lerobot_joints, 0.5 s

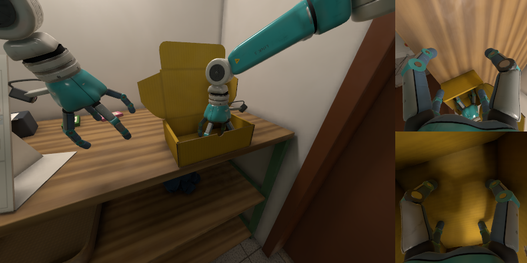R joints 88 38 -106 75 -76 59 99, 530 -193 865, 0 1 -100, -64 77 1, 110, tips 0 -62 123, 62 0 123, 0 62 123, -62 0 124. L joints 68 43 -63 106 64 -77 -65, 494 98 969, 33 -22 -92, 75 65 12, 110, tips 0 62 123, 62 0 123, 0 -62 123, -62 0 123. Torso joints 480. Base. Head -16 28. Camera 163 -25 1102, 85 -24 -47, -27 -96 0
{"right_j1.pos": 88.0, "right_j2.pos": 38.4, "right_j3.pos": -106.3, "right_j4.pos": 74.6, "right_j5.pos": -75.7, "right_j6.pos": 58.9, "right_j7.pos": 98.8, "right_grip.pos": 87, "right_thumb_x.pos": 0.0, "right_thumb_y.pos": -61.7, "right_thumb_z.pos": 122.6, "right_index_x.pos": 62.2, "right_index_y.pos": 0.0, "right_index_z.pos": 123.3, "right_middle_x.pos": 0.0, "right_middle_y.pos": 61.5, "right_middle_z.pos": 123.1, "right_ring_x.pos": -61.7, "right_ring_y.pos": 0.0, "right_ring_z.pos": 123.7, "left_j1.pos": 68.5, "left_j2.pos": 42.6, "left_j3.pos": -62.9, "left_j4.pos": 106.3, "left_j5.pos": 63.6, "left_j6.pos": -77.1, "left_j7.pos": -64.9, "left_grip.pos": 87, "left_thumb_x.pos": 0.0, "left_thumb_y.pos": 61.7, "left_thumb_z.pos": 123.2, "left_index_x.pos": 62.0, "left_index_y.pos": 0.0, "left_index_z.pos": 122.8, "left_middle_x.pos": 0.0, "left_middle_y.pos": -61.7, "left_middle_z.pos": 123.2, "left_ring_x.pos": -61.5, "left_ring_y.pos": 0.0, "left_ring_z.pos": 123.3, "t1.pos": 480.5, "forward.pos": 0.0, "left.pos": 0.0, "turn_left.pos": 0.0, "pan.pos": -15.8, "tilt.pos": 27.8}

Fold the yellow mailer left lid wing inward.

{"right_j1.pos": 87.3, "right_j2.pos": 38.6, "right_j3.pos": -106.4, "right_j4.pos": 74.8, "right_j5.pos": -76.1, "right_j6.pos": 57.9, "right_j7.pos": 98.8, "right_grip.pos": 87, "right_thumb_x.pos": 0.0, "right_thumb_y.pos": -61.5, "right_thumb_z.pos": 122.6, "right_index_x.pos": 57.3, "right_index_y.pos": 0.0, "right_index_z.pos": 124.3, "right_middle_x.pos": 0.0, "right_middle_y.pos": 61.3, "right_middle_z.pos": 123.2, "right_ring_x.pos": -61.7, "right_ring_y.pos": 0.0, "right_ring_z.pos": 122.7, "left_j1.pos": 68.8, "left_j2.pos": 41.2, "left_j3.pos": -61.8, "left_j4.pos": 87.0, "left_j5.pos": 72.2, "left_j6.pos": -65.2, "left_j7.pos": -99.3, "left_grip.pos": 87, "left_thumb_x.pos": 0.0, "left_thumb_y.pos": 61.7, "left_thumb_z.pos": 123.2, "left_index_x.pos": 62.5, "left_index_y.pos": 0.0, "left_index_z.pos": 123.4, "left_middle_x.pos": 0.0, "left_middle_y.pos": -61.4, "left_middle_z.pos": 122.9, "left_ring_x.pos": -61.6, "left_ring_y.pos": 0.0, "left_ring_z.pos": 123.3, "t1.pos": 480.2, "forward.pos": -0.1, "left.pos": 0.0, "turn_left.pos": 0.0, "pan.pos": -15.8, "tilt.pos": 27.8}
